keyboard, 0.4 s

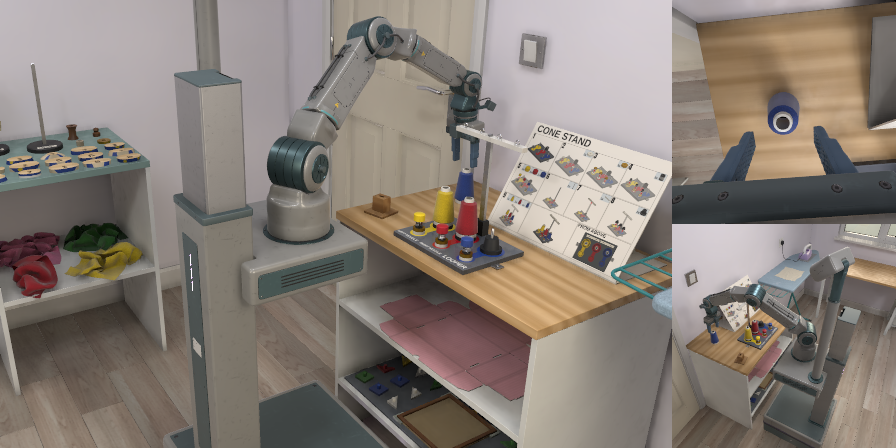R 376 633 1969, 8 100 5, 53 0 -85, 64. Base. Camera 1524, 0 39 92, 100 -1 0

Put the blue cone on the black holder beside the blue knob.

> d6 f13 w4
